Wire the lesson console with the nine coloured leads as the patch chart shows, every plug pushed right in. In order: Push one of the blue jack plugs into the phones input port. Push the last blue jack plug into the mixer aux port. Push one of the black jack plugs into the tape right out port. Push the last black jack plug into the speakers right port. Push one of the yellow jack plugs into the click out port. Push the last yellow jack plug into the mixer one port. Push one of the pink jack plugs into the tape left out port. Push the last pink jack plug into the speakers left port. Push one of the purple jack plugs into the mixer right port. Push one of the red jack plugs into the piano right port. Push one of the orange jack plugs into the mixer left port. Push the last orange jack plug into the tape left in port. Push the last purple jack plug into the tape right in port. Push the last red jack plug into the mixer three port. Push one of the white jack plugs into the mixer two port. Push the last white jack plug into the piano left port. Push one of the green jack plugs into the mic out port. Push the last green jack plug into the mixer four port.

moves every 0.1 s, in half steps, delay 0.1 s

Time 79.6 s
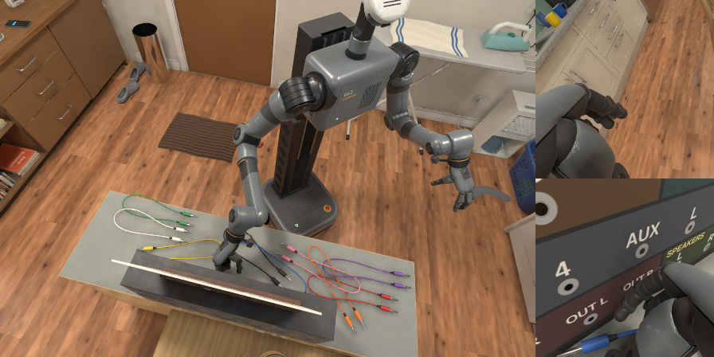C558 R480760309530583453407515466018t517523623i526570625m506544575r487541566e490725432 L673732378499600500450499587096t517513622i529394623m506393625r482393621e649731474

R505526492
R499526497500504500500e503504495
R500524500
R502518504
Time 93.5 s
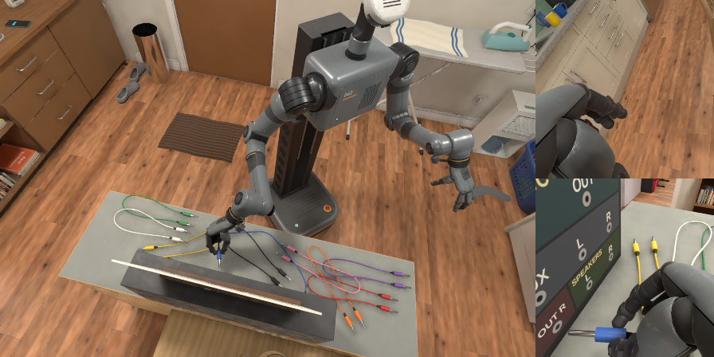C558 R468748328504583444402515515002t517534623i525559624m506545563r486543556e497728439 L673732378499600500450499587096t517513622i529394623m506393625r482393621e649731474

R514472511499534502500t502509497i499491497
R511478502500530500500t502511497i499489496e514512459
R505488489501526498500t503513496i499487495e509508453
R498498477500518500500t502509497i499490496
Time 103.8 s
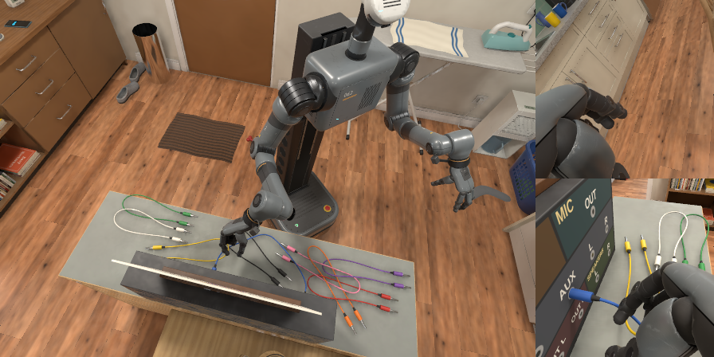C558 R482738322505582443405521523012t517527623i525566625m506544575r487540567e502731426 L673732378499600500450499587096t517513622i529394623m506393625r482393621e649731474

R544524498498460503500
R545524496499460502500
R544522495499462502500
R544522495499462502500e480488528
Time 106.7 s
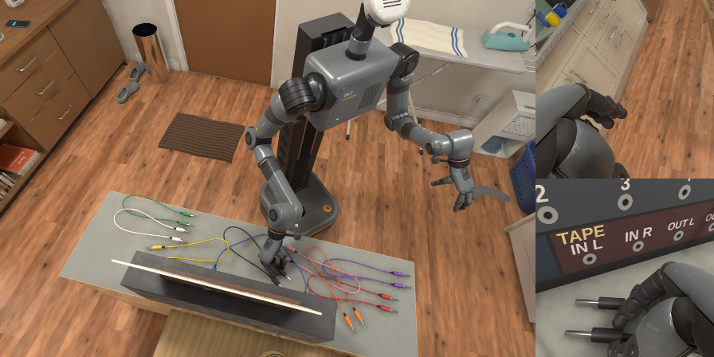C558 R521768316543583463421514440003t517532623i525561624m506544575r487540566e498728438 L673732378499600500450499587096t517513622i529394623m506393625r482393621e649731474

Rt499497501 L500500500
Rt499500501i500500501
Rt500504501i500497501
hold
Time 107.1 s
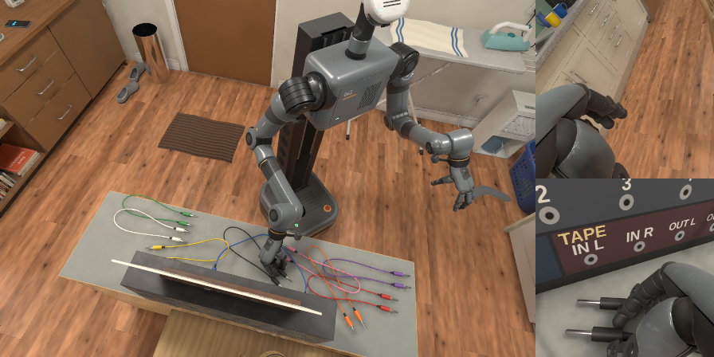C558 R521768316543582463421514440003t517532624i525561625m506544575r487540567e498728438 L673732379499600500450500587096t517513622i529394623m506393625r482393621e649731474

Rt500502499i500499499
Rt500505498i500495498m500500498r500500498
Rt500509496i499491496m500500497r500500497
Rt500511497m500500497r500500497
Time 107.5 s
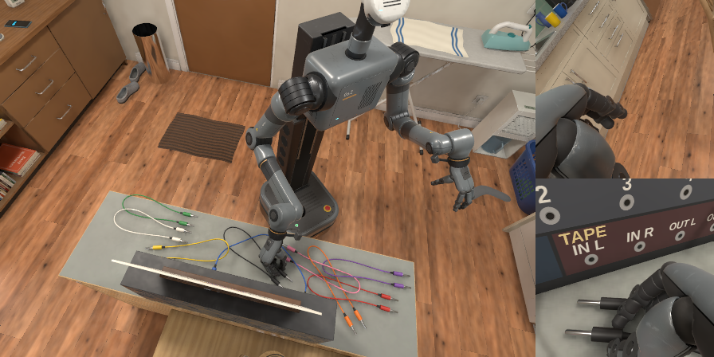C558 R521768316543582463421514440002t518533624i525559625m506544573r487540565e498728438 L673732379499600500450499587096t517513622i529394623m506393625r482393621e649731474

R500510500502500501500i499491497m500500497r500500497
R498510499m500500497r500500497
Rm500500497r500500497
Rm500500497r500500497
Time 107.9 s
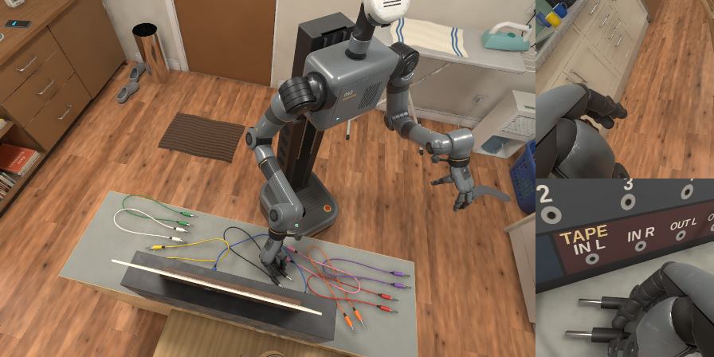C558 R522768316543582463421515440001t517534624i525559624m506544570r487540561e498728437 L673732379499600500450500587096t517513622i529394623m506393625r482393621e649731474

Rt501513496i499489496m500500497r500500497
R500506500t502518493i499484493m500500497
R498504499t502519493i499483493m500500497r500501498e494496498
R498502499t502519493m500500497
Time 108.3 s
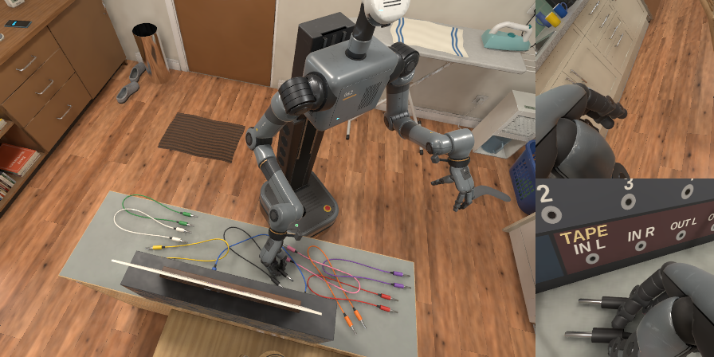C558 R522768316543583464421515440000t516535623i525558624m506544566r487540558e497728437 L673732378499600500450499587096t517513622i529394623m506393625r482393621e649731474

Ri499483493m500501498r500501499
R499502502r500501499
hold
R497500501
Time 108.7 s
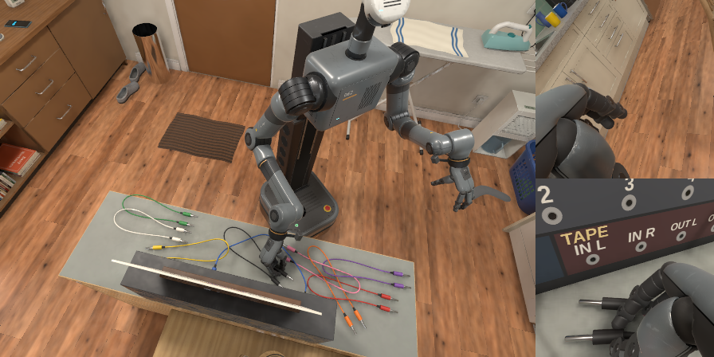C558 R522767316543583464421515440000t516535623i525558624m506545564r487542557e497728437 L673732378499600500450499587096t517513622i529394623m506393625r482393621e649731474

R496496502
R494482506t504516495i499485494m500500499r500501499
R492466505t505510498i499491497
R491456506t505508498i499493498
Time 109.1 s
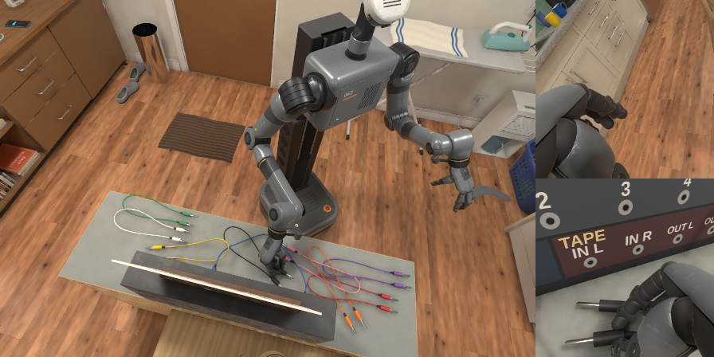C558 R520764317543583464421515440000t515535623i525558624m506545563r486543556e496727438 L673732378499600500450499587096t517513622i529394623m506393625r482393621e649731474

R488456507500504500500
R482464510500510500500
R472474513500518500500
R466482516500524500500e507502512
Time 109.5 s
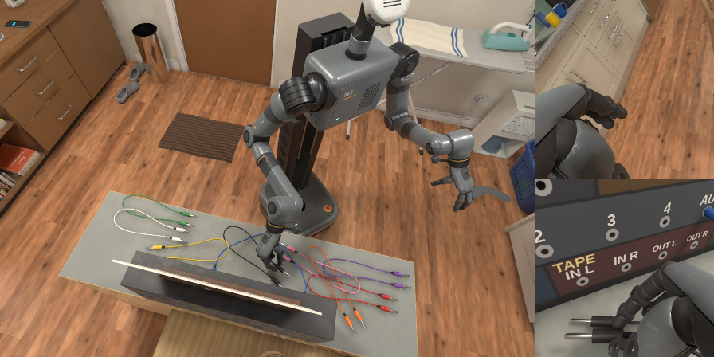C558 R517757319541583462418515444001t517535623i525559625m506545563r486543556e495727439 L673732378499600500450499587096t517513622i529394623m506393625r482393621e649731474

R462488518500530500500e511504512
R459494519500534500500
R459496519499534502500
R459496519499536502500e507502504
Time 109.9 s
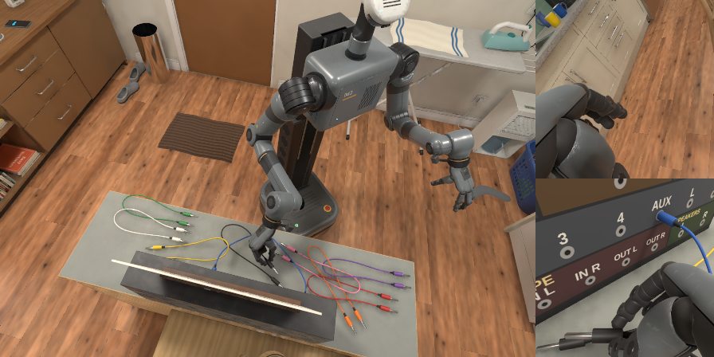C558 R507754322530583452407515467001t517535623i525559625m506545563r486543556e500728442 L673732378499600500450499587096t517513622i529394623m506393625r482393621e649731474

R458496518502536501500e489496498
R464498515502528501500e492498497
R472498510500522500500e504502498
R486500507
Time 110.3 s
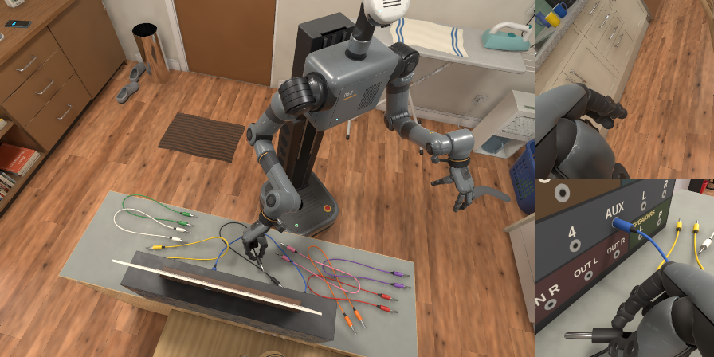C558 R500754325520583448402515486001t517535623i525559625m506545563r486543556e498728442 L673732378499600500450499587096t517513622i529394623m506393625r482393621e649731474

R496500502500504500500
hold
hold
R490498505500508500500
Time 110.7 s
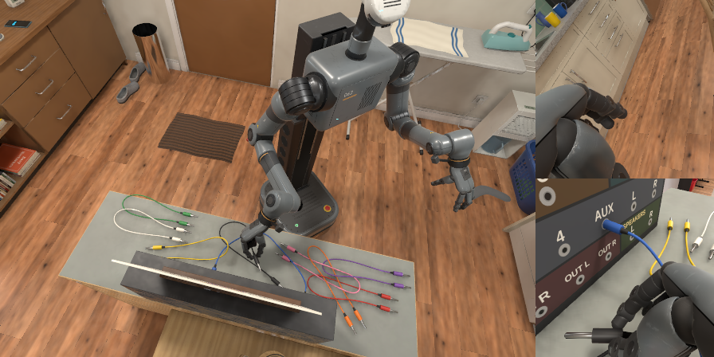C558 R499754326518583447402515490001t517535623i525559625m506545563r486543556e499728442 L673732378499600500450499587096t517513622i529394623m506393625r482393621e649731474

R480496513500518500500
R471494519499528502500e499500497
R465492525499534502500e487496494
R461492527502536501500e497500493
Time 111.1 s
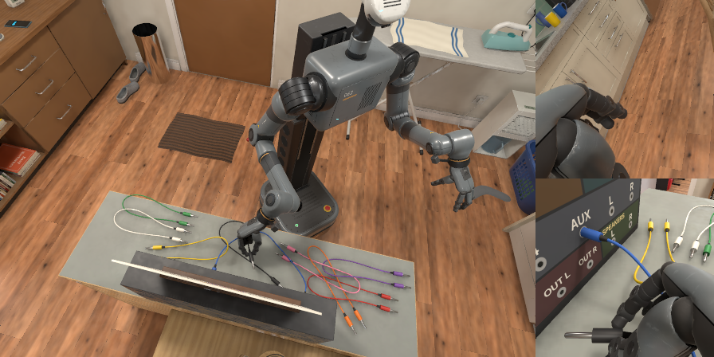C558 R492753329507583444401514508001t517535623i525559625m506545563r486543556e499728442 L673732378499600500450499587096t517513622i529394623m506393625r482393621e649731474

R462494526500536500500e513506491
R461500520500536500500i499490496
R459506512500536500500t502508498i499491497e528516478
R460514500502532501500e527516470
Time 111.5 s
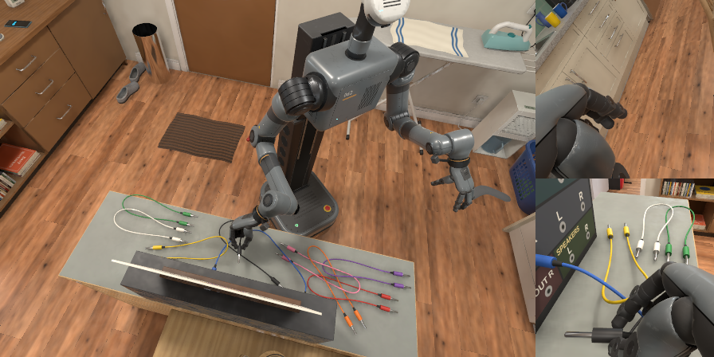C558 R483753333493583444407515534001t517534623i525559625m506545563r486543556e503730439 L673732378499600500450499587096t517513622i529394623m506393625r482393621e649731474

R459520490502526501500
R459522478500516500500
R461522472500510500500t501510497
R465522470
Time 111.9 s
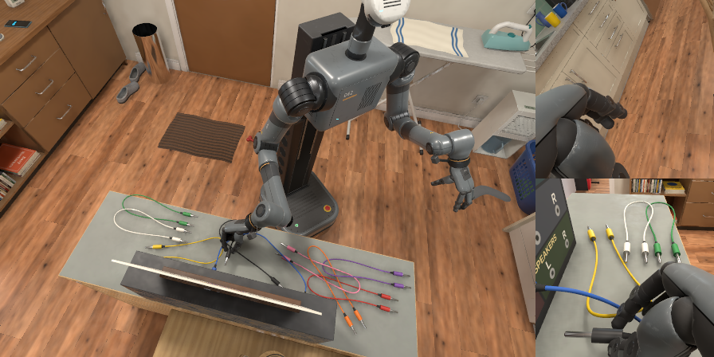C558 R474757329485583447413515547001t517534624i525558625m506545563r486543556e505732432 L673732378499600500450499587096t517513622i529394623m506393625r482393621e649731474

R471518472499504502500
R478514479i499491497
R487510487
R494504494
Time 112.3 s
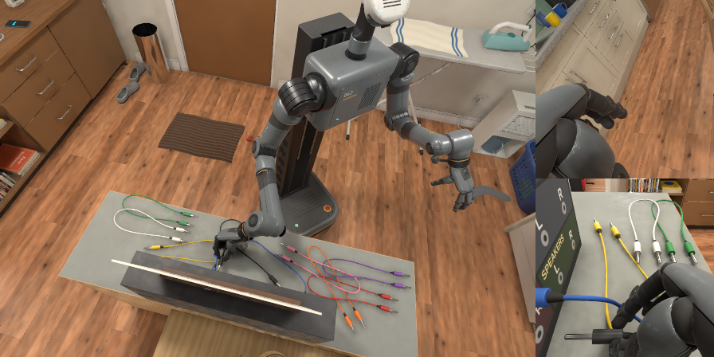C558 R469761325484583447414515549001t516534623i525558625m506545563r486543556e504732427 L673732378499600500450499587096t517513622i529394623m506393625r482393621e649731474

R498500499500500500500
hold
hold
R497500493
R497500486500502500500
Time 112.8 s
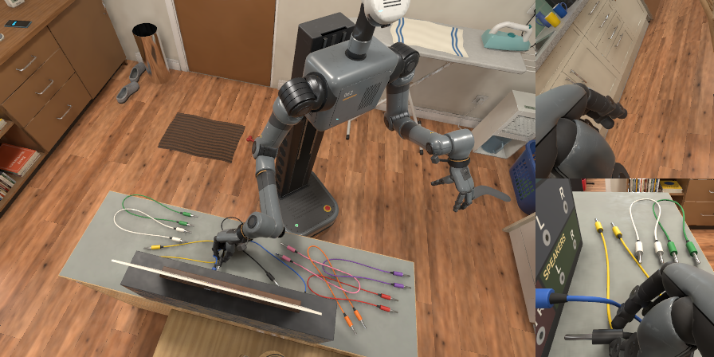C558 R469761324484583447414514549001t516534623i525558625m506545563r486543556e504732426 L673732378499600500450499587096t517513622i529394623m506393625r482393621e649731474

R496500481497502501500e493498481
R494500480497502501500
R494500480
R496498483
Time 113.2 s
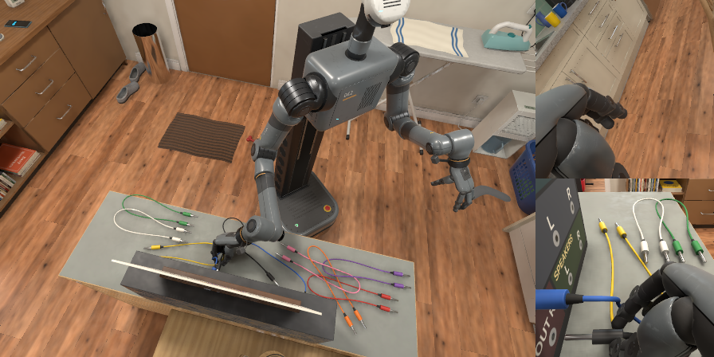C558 R467761320483582446415515550001t516534623i525558625m506545563r486543556e503731422 L673732378499600500450499587096t517513622i529394623m506393625r482393621e649731474

R498498489
R498498492 L500500500
hold
hold
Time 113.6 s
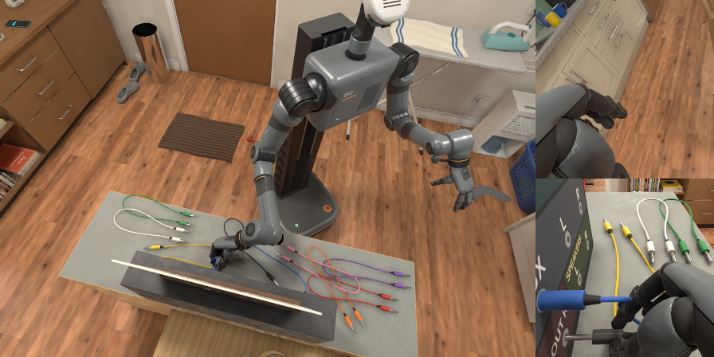C558 R467761318483582446415515550001t516534623i525558625m506545563r486543556e503731420 L673732378499600500450499587096t517513622i529394623m506393625r482393621e649731474

R500500500
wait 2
R499500494
R498502489
R498502489
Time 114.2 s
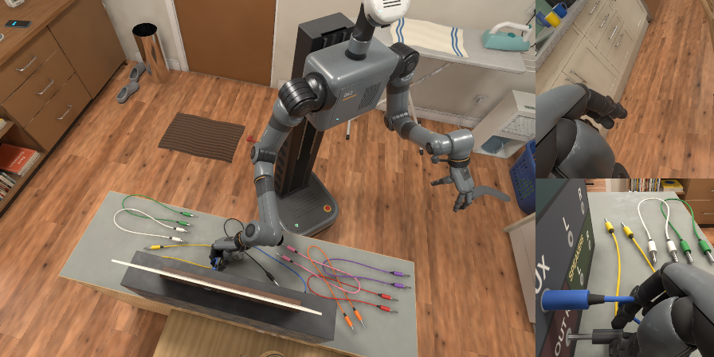C558 R467761317483582446415515550001t516534623i525558625m506545563r486543556e503731420 L673732378499600500450499587096t517513622i529394623m506393625r482393621e649731474

R498502489
hold
Rt502510497
Rt503512497i499489496
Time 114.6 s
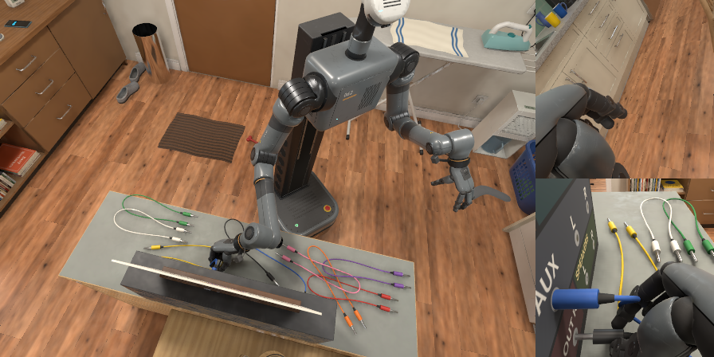C558 R466761315482582446415515550001t515535623i525558625m506545563r486543556e503731418 L673732378499600500450499587096t517513622i529394623m506393625r482393621e649731474

Rt503514496i499487495
Rt503517494i498484493
Rt504519493i499482492
R500500496t504520493i499481492
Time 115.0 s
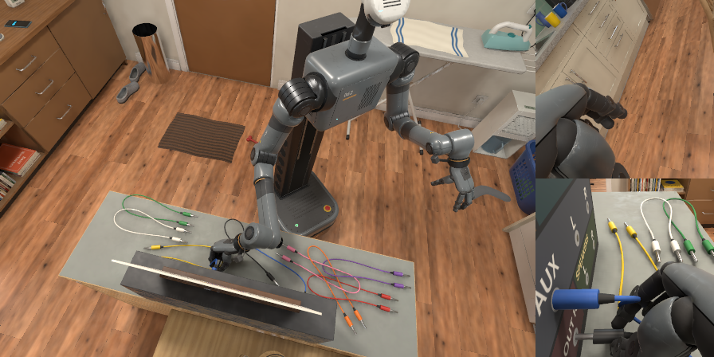C558 R466761315482582446415515550000t515536623i524558625m506545563r486543556e503731418 L673732378499600500450499587096t517513622i529394623m506393625r482393621e649731474

R502500494t504519493
R502500489
R500500486
R500500486
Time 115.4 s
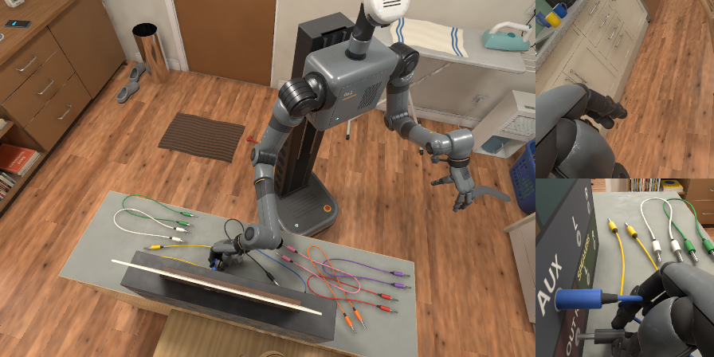C558 R466760314482582446415515551000t514536623i524558625m506545563r486543556e503731416 L673732378499600500450500587096t517513622i529394623m506393625r482393621e649731474

R500502488
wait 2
R501502498t505517494i499483493
Rt505516495i499484494
R500500500t504511497i499488496m500500503r500499503
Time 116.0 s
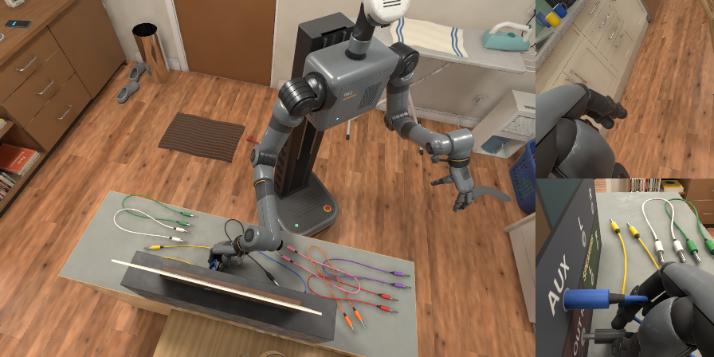C558 R466760313482582446415515551000t514536623i524558625m506545563r486543556e503731416 L673732378499600500450499587096t517513622i529394623m506393625r482393621e649731474

Rt503502499i500497498m500498507r500497506
R501502498t503496500i501503500m500499507r500499506
Rt503495500i501504500m500500506r500498507
Rt502495500m500501506r500500506
